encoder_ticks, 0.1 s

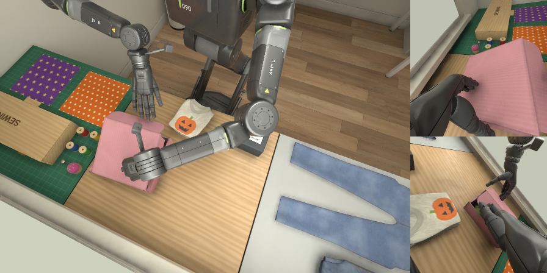R joints 88 37 -109 134 43 -67 77, 324 -53 150, -8 -5 -100, 84 53 -10, 28, tips 55 104 74, 27 143 96, 4 150 106, -18 145 98, -40 123 85. L joints 65 24 -65 66 83 -68 -2, 546 69 125, -37 -13 -92, -72 67 20, 96, tips 15 11 123, 21 -105 125, 4 -104 125, -13 -105 122, -28 -103 103. Torso joints 327. Base. Camera 565 353 779, -30 -21 -93, -54 84 -1
3054,2464,810,3573,2533,1282,2925,28,55,104,74,27,143,96,4,150,106,-18,145,98,-40,123,85,2788,2318,1309,2794,2997,1276,2026,96,15,11,123,21,-105,125,4,-104,125,-13,-105,122,-28,-103,103,327,0,0,2048

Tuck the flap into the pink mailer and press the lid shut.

3049,2464,808,3568,2526,1286,2923,26,56,104,74,27,144,97,4,151,104,-17,145,97,-40,123,85,2788,2317,1307,2792,2997,1273,2027,96,16,10,123,21,-104,125,3,-101,126,-13,-105,122,-28,-103,103,326,0,0,2048
